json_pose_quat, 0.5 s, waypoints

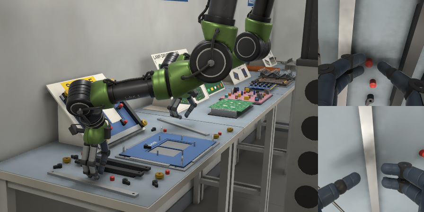R 444 -352 34, 1 1 -100, 40 91 2, 29, tips 0 -24 130, 12 22 130, -12 22 130. L 433 275 16, 0 0 -100, 4 -100 0, 19, tips 0 19 146, 12 -17 147, -12 -18 147. Base. Camera -227 1228 468, 43 -88 -22, -89 -45 3
{"right": {"position": [0.444, -0.352, 0.034], "rotation": [0.004, 0.207, 0.978, 0.008], "gripper": 0.029, "thumb": [0.000, -0.024, 0.130], "index": [0.012, 0.022, 0.130], "middle": [-0.012, 0.022, 0.130]}, "left": {"position": [0.433, 0.275, 0.016], "rotation": [0.001, 1.000, 0.019, 0.000], "gripper": 0.019, "thumb": [0.000, 0.019, 0.146], "index": [0.012, -0.017, 0.147], "middle": [-0.012, -0.018, 0.147]}, "base": [0.000, 0.000, 0.000]}

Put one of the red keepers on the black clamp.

{"right": {"gripper": 0.030, "index": [0.012, 0.023, 0.130], "middle": [-0.012, 0.023, 0.130]}, "left": {"position": [0.433, 0.275, 0.011], "rotation": [0.000, 1.000, 0.019, 0.001], "gripper": 0.009, "thumb": [0.000, 0.014, 0.146], "index": [0.012, -0.012, 0.147], "middle": [-0.012, -0.012, 0.147]}}
